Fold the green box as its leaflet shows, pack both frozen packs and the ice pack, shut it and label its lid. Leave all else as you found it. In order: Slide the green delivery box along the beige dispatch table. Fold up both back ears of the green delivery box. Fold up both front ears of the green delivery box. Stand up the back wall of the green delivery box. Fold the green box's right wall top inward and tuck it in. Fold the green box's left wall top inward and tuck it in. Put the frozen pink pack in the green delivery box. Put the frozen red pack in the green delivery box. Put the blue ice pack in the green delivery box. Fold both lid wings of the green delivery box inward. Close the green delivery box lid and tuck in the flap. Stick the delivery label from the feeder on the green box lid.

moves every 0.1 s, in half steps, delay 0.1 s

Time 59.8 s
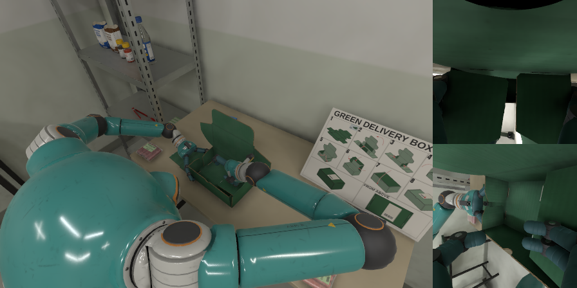C544 R492668384451562562557576469045t500468629i512531631m488529630e558607290 L472690408567544441566499575126t500591636i512429645m488414640e365637425

R567486440505500504500e499486404
R564488442504498506500m500503501e492510398
R573492434505498504500
R584498421503498503500
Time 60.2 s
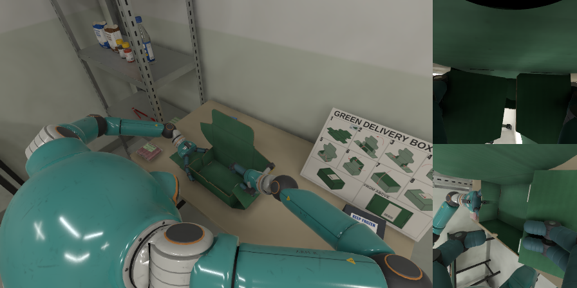C544 R506665371449558563555579472046t500468629i512531631m488530630e558602270 L472690408567544441566499575126t500590636i512429645m488414640e365637425

R589510418503498503500m500502501
R583528423m500501500
R560548447m500500499
R527566475
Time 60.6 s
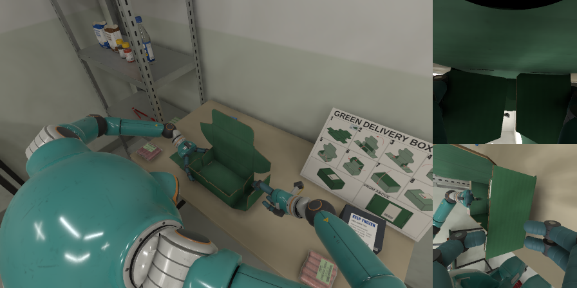C544 R524669354448556564554580473047t500468629i512531631m488532631e553603250 L472690408567544441566499575126t500590636i512429645m488414640e365637425

R493570508m500499500
R462560536
R444538553
R438516559
